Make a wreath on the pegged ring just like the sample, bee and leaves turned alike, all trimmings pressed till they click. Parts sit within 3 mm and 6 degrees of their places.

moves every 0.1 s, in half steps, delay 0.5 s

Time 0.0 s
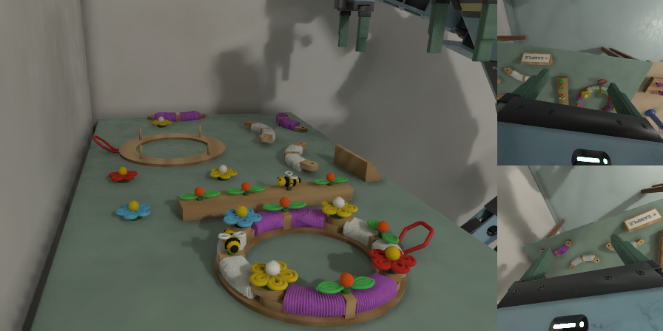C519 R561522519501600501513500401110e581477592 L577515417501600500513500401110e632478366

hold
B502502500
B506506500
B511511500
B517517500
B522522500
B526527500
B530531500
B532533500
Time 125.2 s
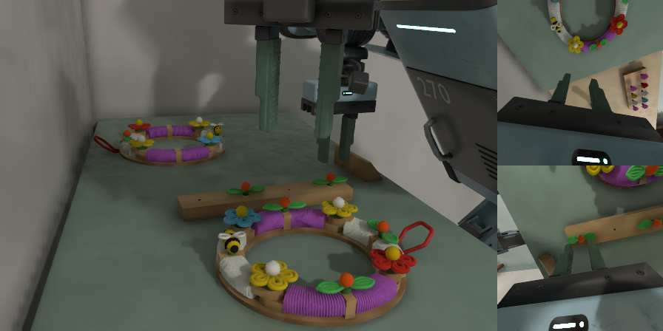C519 R537560426500600500405500468028e501480490 L510524339500600500593500463037e565488288

R498538499
R498530499e498514490
R500518500
R500510500
R500504500
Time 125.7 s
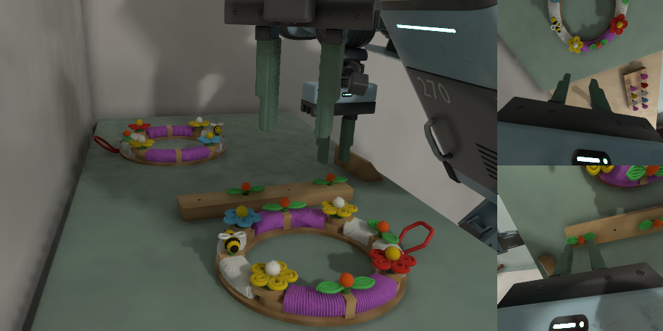C519 R536562426500600500405500468028e500481489 L510524339500600500593500463037e565488288

hold
R500500500500500500471
hold
hold
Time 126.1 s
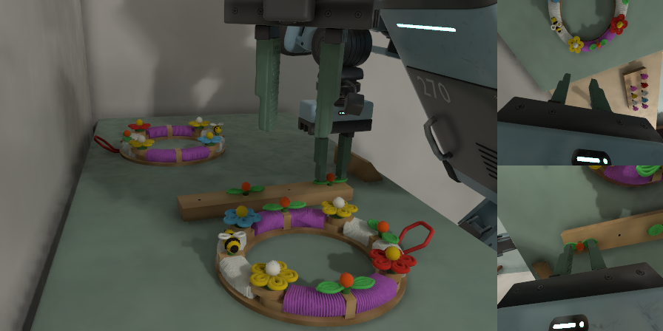C519 R536568426501600500405501468028e500485488 L510524339500600500593500463037e565488288

hold
hold
hold
R500480500
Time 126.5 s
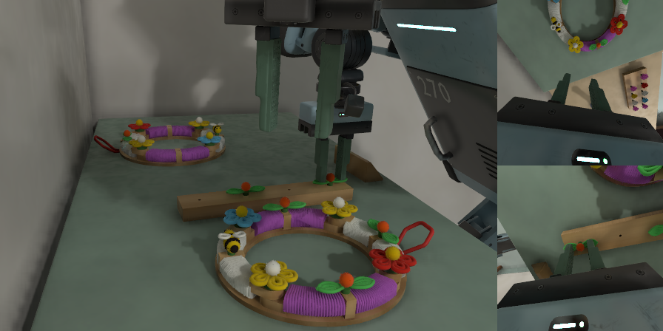C519 R536568426501600500405501468019e500485488 L510524339500600500593500463037e565488288

R497458503
R486442514
R470438530
R448452553500502500500
R430474574e523490616
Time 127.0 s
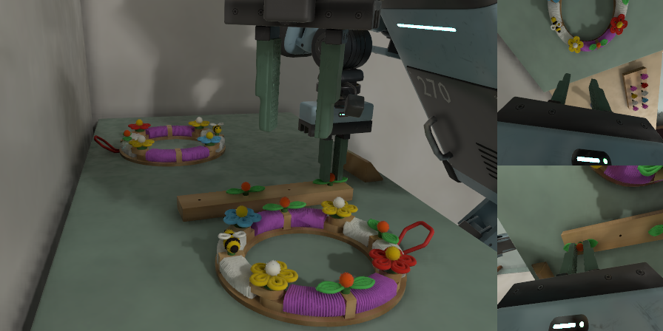C519 R536568426501600500405501468013e500485488 L510524339500600500593500463037e565488288

R421490585e531500615
R418498585502502501500
R416500584
R418500585502502501500
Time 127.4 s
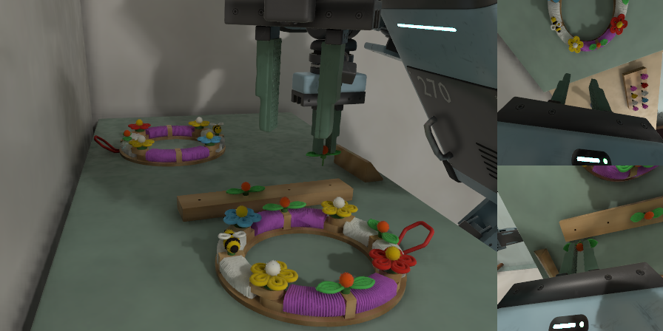C519 R532556431501600499405500468013e501479496 L510524339500600500593500463037e565488288

R419500584
R418500585502502501500e541514566
R418500585e539514556
R419500584500502500500e534514544
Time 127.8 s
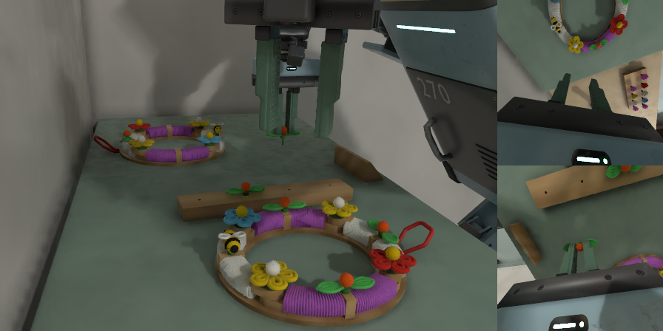C519 R515554449501600499405501469013e508479521 L510524339500600500593500463037e565488288

R419500584500502500500e530514539
R416500584e522512526
R419502584502502501500e516510518
R421500582
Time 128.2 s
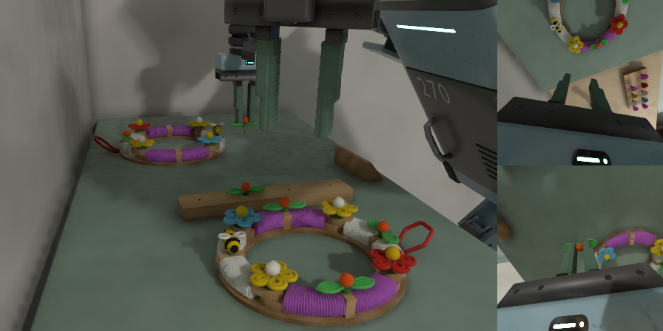C519 R497554467501600500404501470013e517484539 L510524339500600500593500463037e565488288

R421498582
R421500582502502501500
R426504576
R433508567
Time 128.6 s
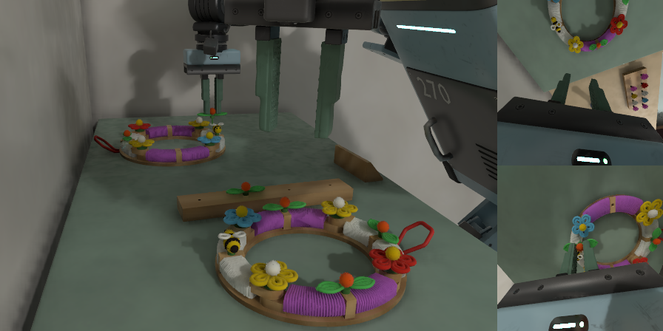C519 R480554486501600499404501472013e524487547 L510524339500600500593500463037e565488288

R448516550
R465524533500502500500
R482522516e494502492
R493516505
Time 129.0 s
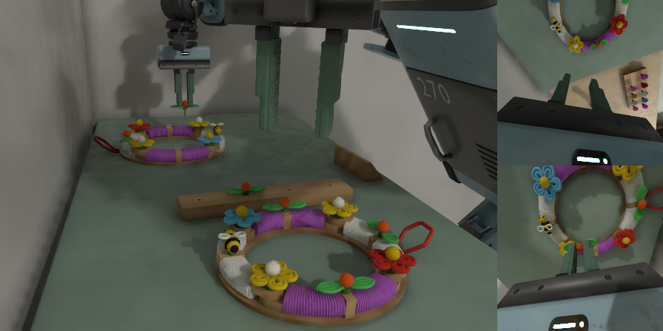C519 R463554504501600499404501473013e525489549 L510524339500600500593500463037e565488288

R498508499
R501506498
hold
hold
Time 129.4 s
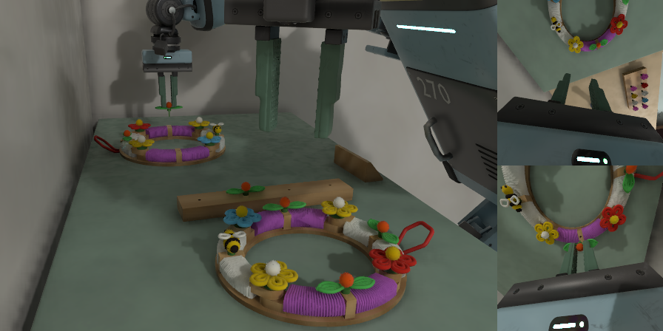C519 R453558514501600499403501474013e522492546 L510524339500600500593500463037e565488288

hold
R503510500499498502500
R504520501
R502520501
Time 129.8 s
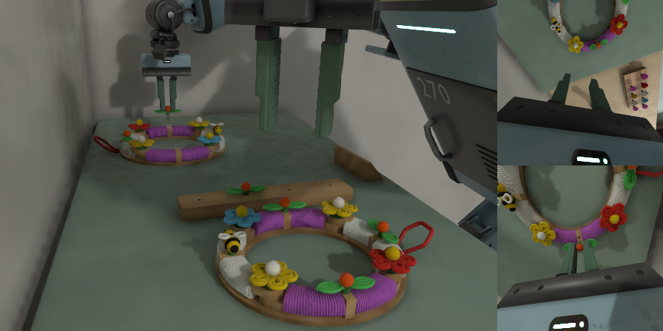C519 R453560514501600499403501474013e521492546 L510524339500600500593500463037e565488288

R500518500
R500520500
R500524500
R500524500
R500522500
